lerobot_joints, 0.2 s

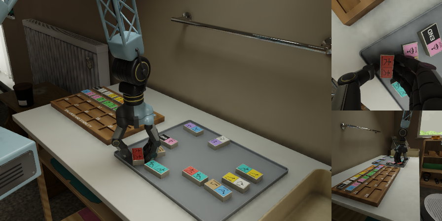R joints 6 38 -2 129 -1 11 42, 548 -74 792, 2 -3 -100, 66 -75 4, 40, tips 0 -32 175, 30 31 178, 0 31 178, -30 31 179. Torso joints 504. Camera -145 -607 1365, 76 47 -44, 53 -85 1
{"j1.pos": 6.4, "j2.pos": 38.3, "j3.pos": -1.7, "j4.pos": 129.1, "j5.pos": -1.4, "j6.pos": 11.1, "j7.pos": 42.4, "grip.pos": 26, "thumb_x.pos": 0.0, "thumb_y.pos": -32.2, "thumb_z.pos": 175.4, "index_x.pos": 30.3, "index_y.pos": 30.6, "index_z.pos": 178.3, "middle_x.pos": 0.0, "middle_y.pos": 30.6, "middle_z.pos": 178.4, "ring_x.pos": -30.3, "ring_y.pos": 30.6, "ring_z.pos": 178.6, "t1.pos": 503.9}

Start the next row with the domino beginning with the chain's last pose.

{"j1.pos": 6.4, "j2.pos": 38.3, "j3.pos": -1.7, "j4.pos": 129.1, "j5.pos": -1.4, "j6.pos": 11.1, "j7.pos": 42.4, "grip.pos": 21, "thumb_x.pos": 0.0, "thumb_y.pos": -28.2, "thumb_z.pos": 176.4, "index_x.pos": 30.3, "index_y.pos": 24.6, "index_z.pos": 178.3, "middle_x.pos": 0.0, "middle_y.pos": 24.6, "middle_z.pos": 178.4, "ring_x.pos": -30.3, "ring_y.pos": 24.6, "ring_z.pos": 178.6, "t1.pos": 503.9}
